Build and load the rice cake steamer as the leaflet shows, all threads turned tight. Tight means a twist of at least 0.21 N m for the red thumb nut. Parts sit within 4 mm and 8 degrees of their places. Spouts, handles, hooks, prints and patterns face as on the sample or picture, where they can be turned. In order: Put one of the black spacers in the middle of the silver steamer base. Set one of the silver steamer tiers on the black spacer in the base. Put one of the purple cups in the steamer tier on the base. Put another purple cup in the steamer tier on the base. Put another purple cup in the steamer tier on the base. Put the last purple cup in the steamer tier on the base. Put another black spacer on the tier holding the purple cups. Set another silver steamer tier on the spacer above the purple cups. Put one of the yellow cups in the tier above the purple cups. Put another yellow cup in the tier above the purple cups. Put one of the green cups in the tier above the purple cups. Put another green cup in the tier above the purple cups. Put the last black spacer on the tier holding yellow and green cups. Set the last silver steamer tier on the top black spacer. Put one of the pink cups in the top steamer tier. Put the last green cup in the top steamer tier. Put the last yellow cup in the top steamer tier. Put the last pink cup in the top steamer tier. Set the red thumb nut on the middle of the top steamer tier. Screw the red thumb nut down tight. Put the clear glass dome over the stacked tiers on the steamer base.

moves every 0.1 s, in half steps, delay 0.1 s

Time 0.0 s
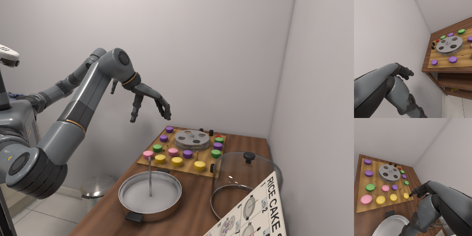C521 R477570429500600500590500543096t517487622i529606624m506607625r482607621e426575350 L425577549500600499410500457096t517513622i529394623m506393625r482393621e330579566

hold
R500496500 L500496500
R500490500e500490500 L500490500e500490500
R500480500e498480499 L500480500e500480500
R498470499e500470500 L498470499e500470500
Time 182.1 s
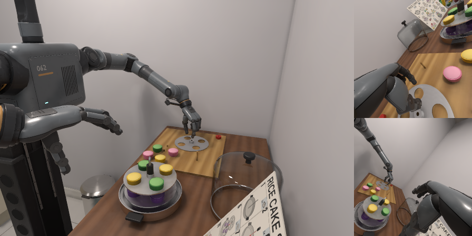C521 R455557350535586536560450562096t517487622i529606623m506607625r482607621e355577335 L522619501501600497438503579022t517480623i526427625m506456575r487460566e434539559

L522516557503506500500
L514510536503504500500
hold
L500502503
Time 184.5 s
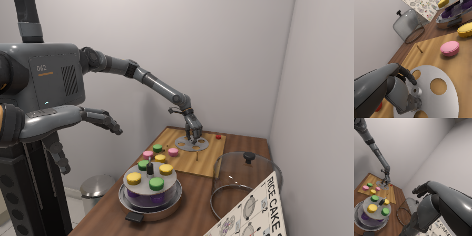C521 R455557350535587536560450562096t517487622i529606623m506607625r482607621e355577335 L524633507501600499441502580018t517477623i526431625m506456575r487460566e435546556

Lt500497500i500505500
Li500505500
Lt500497500i500505500
Lt500497501i500501500
Lt500500501i500499500
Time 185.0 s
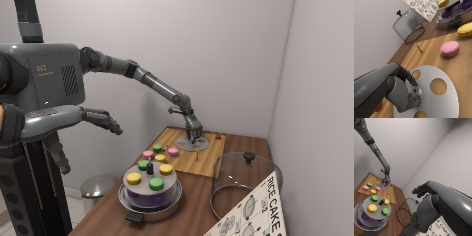C521 R455557350535587536560450562096t517487622i529606623m506607625r482607621e355577335 L524633507501600498441502580012t517474624i525435625m506456575r487460566e435546556

Lt500498499i499505498
Lt500494498i499510497m500500497r500499498
Lt501491498i499512497r500500497
Lt501490498m500500497r500500497
Lm500500497r500500497
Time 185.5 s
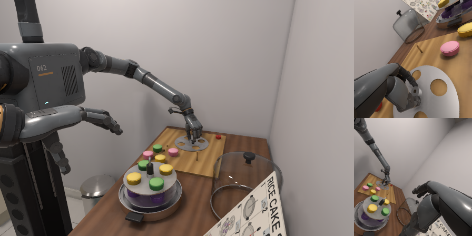C521 R455557350535587536560450562096t517487622i529606623m506607625r482607621e355577335 L524633507501600498440502580011t517474623i525438625m506456572r487460564e435546556

Lm500500497r500500497
Lm500500497r500500497
hold
Lm500500497r500499497
Lt502485496i499514495m500500497
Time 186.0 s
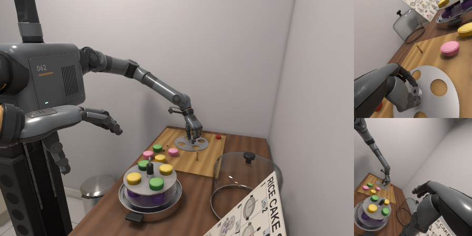C521 R455557350535587536560450562096t517487622i529606623m506607625r482607621e355577335 L524633507501600498440502580011t516474623i525438625m506456568r487460560e435546557

Lt502483495i499515494m500500497r500499498
L500498500t502482495i499517494m500499498r500499499
L500496500m500499498r500499499
L500492500r500499499
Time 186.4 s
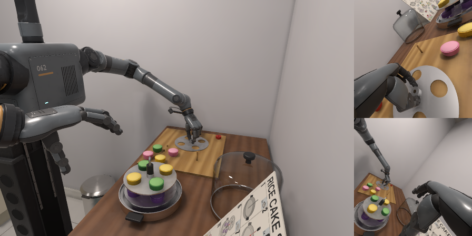C521 R455557350535587536560450562096t517487622i529606623m506607625r482607621e355577335 L524633508501600498440502580010t515473623i525438625m506455564r487458557e435546557

L500490500
L498484499t506483496
L498480499t506485496i499514495
L498474496t506483496i499516494
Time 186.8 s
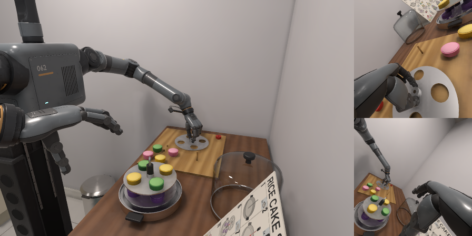C521 R455557350535587536560450562096t517487622i529606623m506607625r482607621e355577335 L524630508501600499440502580010t514473623i525439625m506455563r486457556e434544557

L497464492t505485496i499514495
L490456475t505483496i499516494
L480458450500496500500
L469460430499494502500
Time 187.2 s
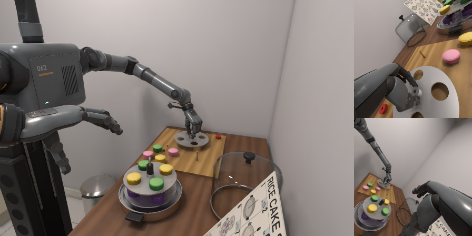C521 R455557350535587536560450563096t517487622i529606623m506607625r482607621e355577335 L522623504501600499440502580010t515473623i525439625m506455563r486457556e433539559

L463462417499494502500t505483495
L463462412500494500500
L462462410500492500500
L460462412498492499500
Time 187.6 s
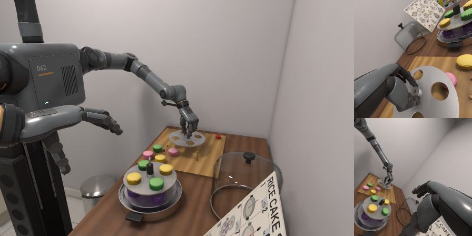C521 R455557350535587536560450562096t517487622i529606623m506607625r482607621e355577335 L514614486501600499436502577010t515473623i525439625m506455563r486457556e433538559

L462462413498492499500e511518491
L463462412499492502500e518524486
L462462410499494502500e523532480
L462462410500494500500e528538474
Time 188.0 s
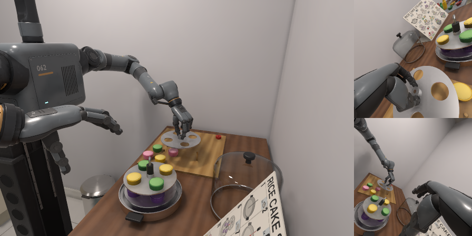C521 R455557350535587536560450563096t517487622i529606623m506607625r482607621e355577335 L506607469501600499432502574010t515473623i525439625m506455563r486457556e435541557

L463462412500492500500e533538468
L463460412498492499500
L463460412498494499500
L462462413500494500500
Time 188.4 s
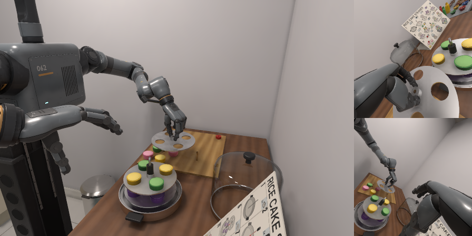C521 R455557350535587536560450563096t517487622i529606623m506607625r482607621e355577335 L497598447502600498428502569010t515473623i525439625m506455563r486457556e445552547

L463462412500494500500
L462462410499494502500
L462462410499494502500
L463462415500492500500
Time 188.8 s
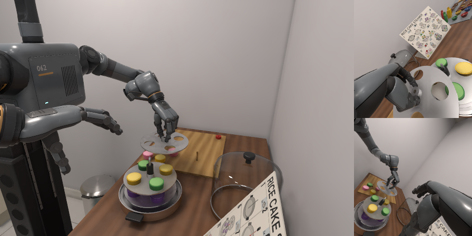C521 R455557350535587536560450563096t517487622i529606623m506607625r482607621e355577335 L490591430501600498425502566010t515473623i525439625m506455563r486457556e453558536

L465464419500492500500
L468478427
L475498444498496499500e520504441
L482516463t506483496e509506463
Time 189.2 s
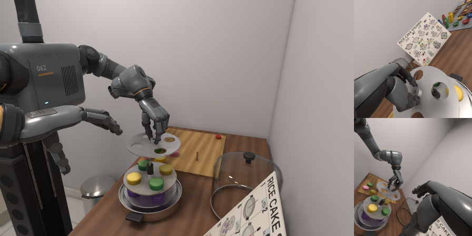C521 R455557350535587536560450562096t517487622i529606623m506607625r482607621e355577335 L481584410501600499422502562010t515473623i525439625m506455563r486457556e462561514

L492530482e499510483
L497530495
L500518500
L500506500500500500500
